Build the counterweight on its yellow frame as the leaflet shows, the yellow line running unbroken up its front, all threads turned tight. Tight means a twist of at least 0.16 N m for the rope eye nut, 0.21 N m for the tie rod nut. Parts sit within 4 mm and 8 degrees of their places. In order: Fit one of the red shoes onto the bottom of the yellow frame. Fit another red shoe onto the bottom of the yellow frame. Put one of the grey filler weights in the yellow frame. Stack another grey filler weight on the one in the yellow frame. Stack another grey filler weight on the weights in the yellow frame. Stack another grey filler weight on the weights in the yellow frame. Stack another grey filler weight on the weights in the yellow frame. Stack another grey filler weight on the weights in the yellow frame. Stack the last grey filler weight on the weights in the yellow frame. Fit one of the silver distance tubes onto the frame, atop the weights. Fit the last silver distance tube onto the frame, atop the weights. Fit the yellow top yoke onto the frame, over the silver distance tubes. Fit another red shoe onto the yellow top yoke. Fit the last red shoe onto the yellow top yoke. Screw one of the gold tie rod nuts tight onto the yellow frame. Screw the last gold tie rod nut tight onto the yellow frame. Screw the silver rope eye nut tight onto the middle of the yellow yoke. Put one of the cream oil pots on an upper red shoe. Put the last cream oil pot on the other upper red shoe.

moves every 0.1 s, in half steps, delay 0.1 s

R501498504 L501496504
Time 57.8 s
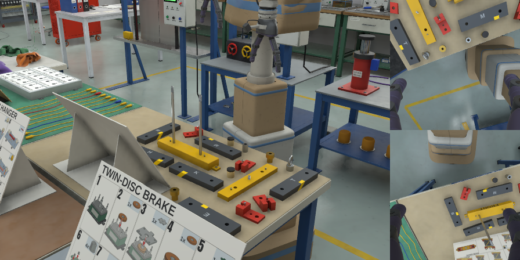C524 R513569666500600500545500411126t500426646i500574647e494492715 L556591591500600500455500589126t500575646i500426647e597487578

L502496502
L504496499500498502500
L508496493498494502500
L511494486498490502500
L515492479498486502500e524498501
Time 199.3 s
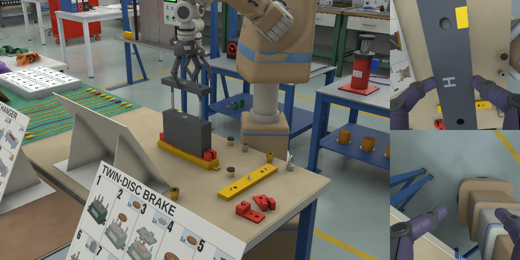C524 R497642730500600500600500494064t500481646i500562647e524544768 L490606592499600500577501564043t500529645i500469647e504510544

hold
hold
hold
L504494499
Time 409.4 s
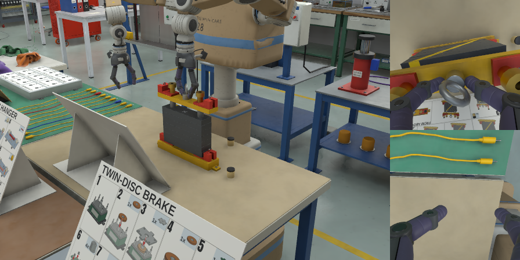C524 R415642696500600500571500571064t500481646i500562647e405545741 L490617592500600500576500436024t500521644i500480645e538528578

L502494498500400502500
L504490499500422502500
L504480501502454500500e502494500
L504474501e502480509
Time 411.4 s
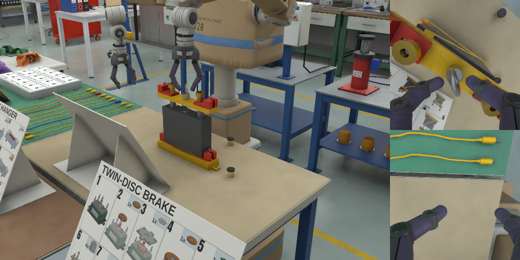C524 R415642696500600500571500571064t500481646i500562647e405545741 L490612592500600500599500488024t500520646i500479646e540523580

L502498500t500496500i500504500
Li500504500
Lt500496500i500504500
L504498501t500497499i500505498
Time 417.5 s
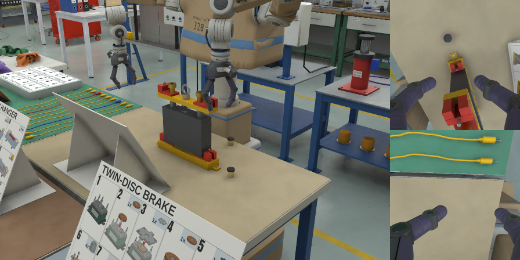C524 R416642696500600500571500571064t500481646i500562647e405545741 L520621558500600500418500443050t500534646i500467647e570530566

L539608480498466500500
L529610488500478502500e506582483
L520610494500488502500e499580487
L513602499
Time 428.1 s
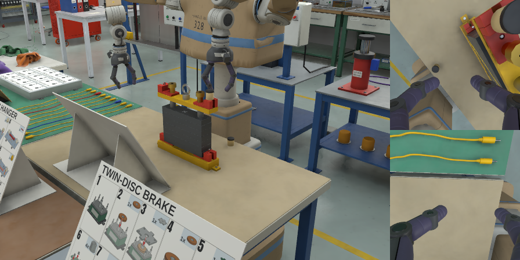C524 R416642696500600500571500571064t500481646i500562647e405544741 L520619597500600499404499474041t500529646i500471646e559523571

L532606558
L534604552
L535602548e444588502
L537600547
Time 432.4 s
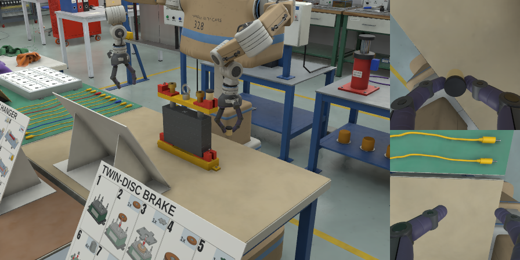C524 R416642696500600500571500571064t500481646i500562647e405544741 L527656615499600500404499474020t500518645i500482646e541559571

L436398511
L432400512e472406527
L428402511e476396536
L424404510e481404539
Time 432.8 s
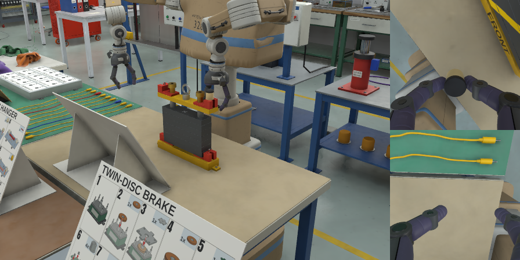C524 R415642696500600500571500571064t500481646i500562647e405545741 L513635617500600500404500474020t500518645i500482646e534538577

L421408507e486424538
L418412501
L413416494
L410422489e478446555
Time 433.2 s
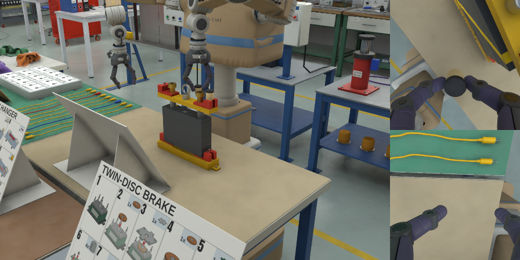C524 R415642696500600500571500571064t500481646i500562647e405544741 L495616618500600500404500474020t500518645i500482646e531524585

L409432485e472450564
L410444479e466470562
L425464478
L443482478
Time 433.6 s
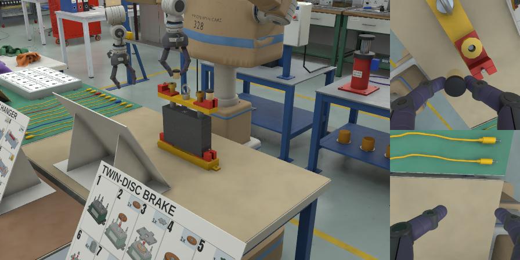C524 R415642697500600500571500571064t500481646i500562647e405544741 L476603615501600500404501474020t500519645i500482646e525517598

L469498483
L490510492
L500510498
hold
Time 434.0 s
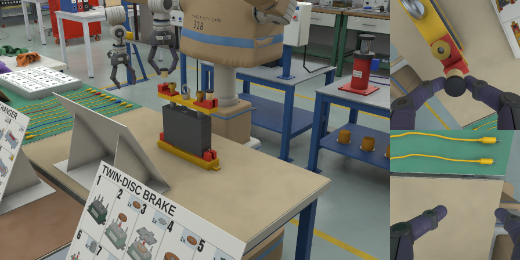C524 R415642696500600500571500571064t500481646i500562647e405544741 L469603612501600500404501474020t500519645i500482646e522518600

hold
hold
L506504501
L506510501
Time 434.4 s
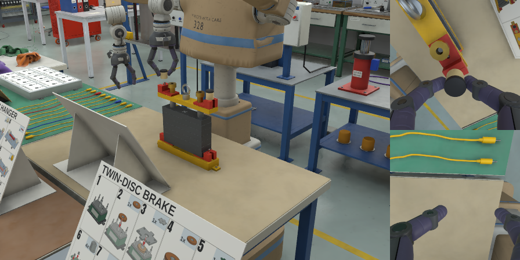C524 R415642696500600500571500571064t500481646i500562647e405544741 L470604612500600500404500474020t500519645i500482646e522519600

L506514501
L504514499
L504514499
L504512501
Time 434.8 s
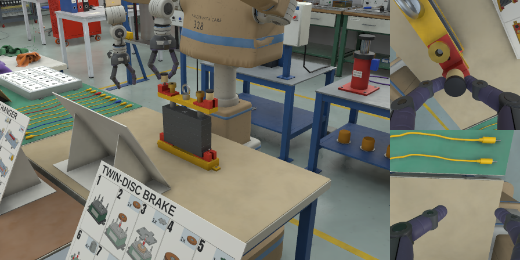C524 R415642696500600500571500571064t500481646i500562647e405544741 L470608612500600500404500474020t500519645i500482646e521521599

L506512501
L506512501498500502500
L504506501
hold
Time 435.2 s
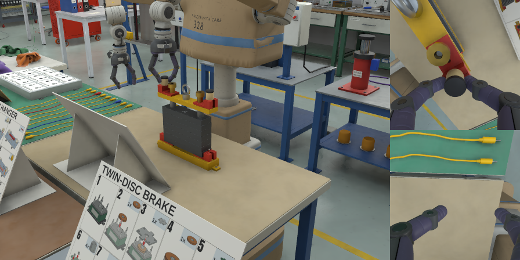C524 R415642696500600500571500571064t500481646i500562647e405544741 L470610612500600499404500474019t500518645i500482646e521522599

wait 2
Lt500492497i500512496
Lt500501500i500501500
Lt500502500i500498500
Lt500504500i500496500
Lt500510500i500489500
Lt500519500i500480500
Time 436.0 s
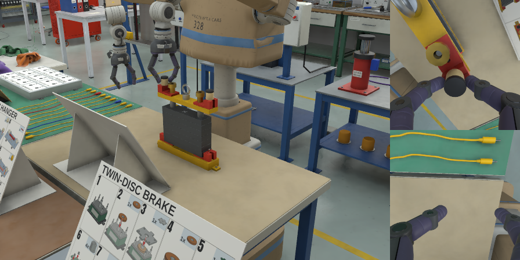C524 R415642696500600500571500571064t500481646i500562647e405544741 L470610612500600499404499474030t500524646i500477646e521522599

Lt500515500i500484500
Lt500508500i500491500
hold
hold
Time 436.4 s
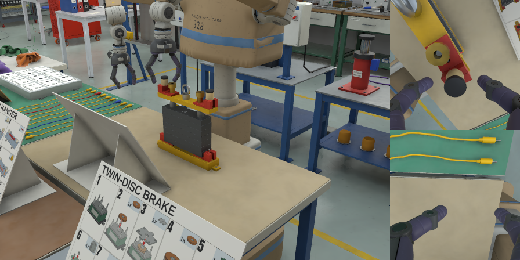C524 R415642696500600500571500571064t500481646i500562647e405544741 L470610612500600499404499474059t500538646i500462647e521522599

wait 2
L504488501
L504466501
L509452504
L518454512
L535460526
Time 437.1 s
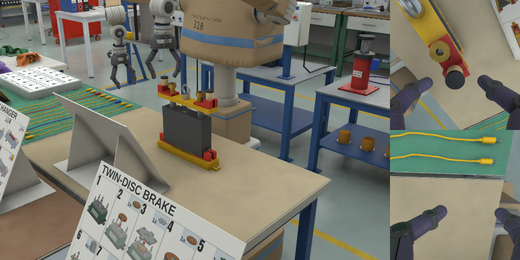C524 R415642696500600500571500571064t500481646i500562647e405544741 L470603613499600499404499474059t500538646i500462647e523517599

L564470546
L587482562
L598494568502498498500
L598504566e522494482
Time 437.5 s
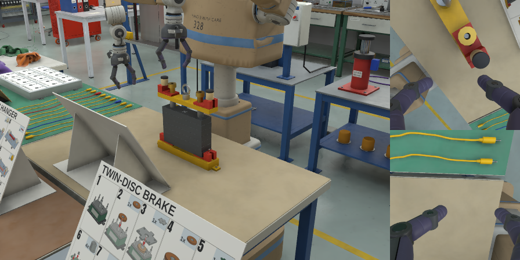C524 R416642696500600500571500571064t500481646i500562647e405544741 L484598623499600499404498474059t500538646i500462647e530513595

L590510558
L572514546
L552518534
L529514518
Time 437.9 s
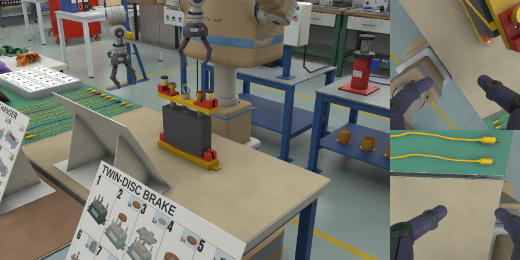C524 R415642696500600500571500571064t500481646i500562647e405545741 L500601634499600499404499473059t500538646i500462647e531513593

L513506507
hold
hold
hold
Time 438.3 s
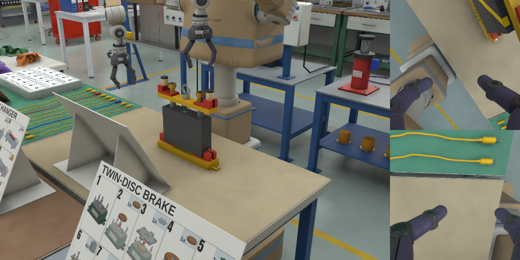C524 R415642696500600500571500571064t500481646i500562647e405545741 L502603636500600500404500473059t500538646i500462647e531514593

hold
hold
hold
hold
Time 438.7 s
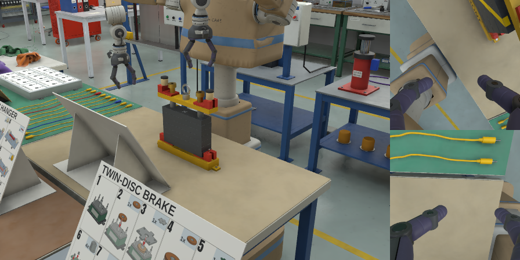C524 R415642696500600500571500571064t500481646i500562647e405545741 L502603636500600500404500473059t500538646i500462647e531514593

hold
hold
hold
hold
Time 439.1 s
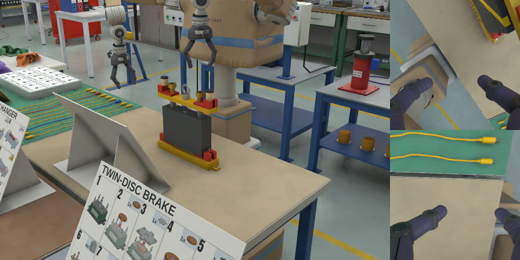C524 R415642696500600500571500571064t500481646i500562647e405545741 L502603636500600500404500473059t500538646i500462647e531514593

done
